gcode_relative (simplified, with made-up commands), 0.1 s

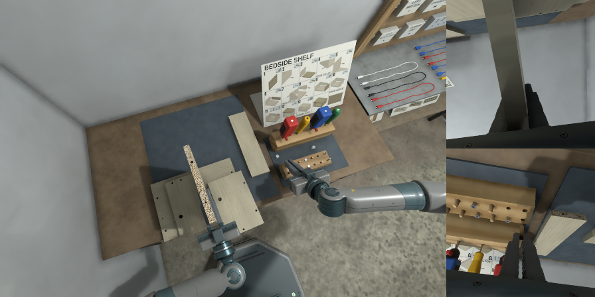R 550 -247 950, 71 0 -70, 0 100 0, 6. L 524 111 1048, 100 5 0, -5 100 0, 18. Base. Camera 394 89 1810, 33 -11 -94, -32 -95 0

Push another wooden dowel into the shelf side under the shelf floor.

T1 G91 G1 X0.0 Y0.2 Z9.5 A0.0 B0.0 C0.0 S0.2
T2 G91 G1 X0.0 Y0.0 Z0.0 A0.0 B0.0 C0.0 S0.0
